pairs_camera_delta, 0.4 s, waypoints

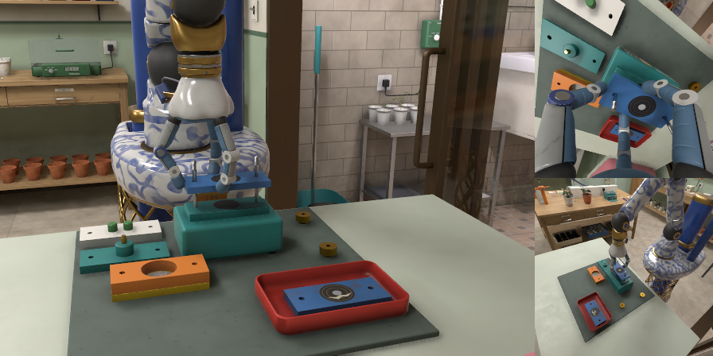R -93 0 794, 0 95 30, 96 -8 27, 57, tips 0 -35 146, 32 19 146, -32 19 146. Base. Camera 365, 1 -95 -30

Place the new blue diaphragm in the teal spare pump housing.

position x=+0 y=+23 z=+8 rotation rx=-0.1 ry=+0.0 rz=+0.0 grip=-15 thumb thumb_x=+0 thumb_y=+12 thumb_z=-3 index index_x=-19 index_y=-8 index_z=-6 middle middle_x=+19 middle_y=-9 middle_z=-6 | base forward=+0 left=+0 turn_left=+0.0
